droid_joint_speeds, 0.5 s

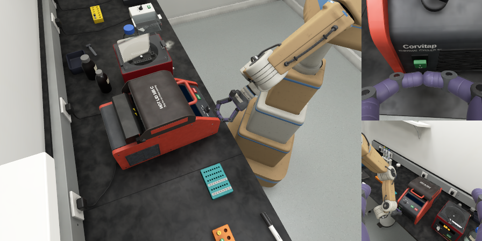R joints 127 74 -92 144 -16 17 -160, 261 -88 685, 19 96 -19, 97 -15 20, 126, tips 0 -74 146, 0 74 147. L joints 36 29 -105 83 -64 -91 -64, 281 392 59, 51 59 -62, 75 -66 -1, 0, tips 0 8 130, 0 -5 130. Torso joints 753. Camera 202 936 878, 23 -48 -85, -91 -42 -1

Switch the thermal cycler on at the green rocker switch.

[0.00, 0.00, 0.00, 0.00, 0.00, 0.00, 0.00, 0.00, 0.000, 0.000, 0.000, 0.000, 0.000, 0.000, 0.13, 0.01, -0.17, -0.01, 0.06, 0.13, 0.04, 1.00, 0.000, 0.000, 0.000, 0.000, 0.000, 0.000, 0.000]
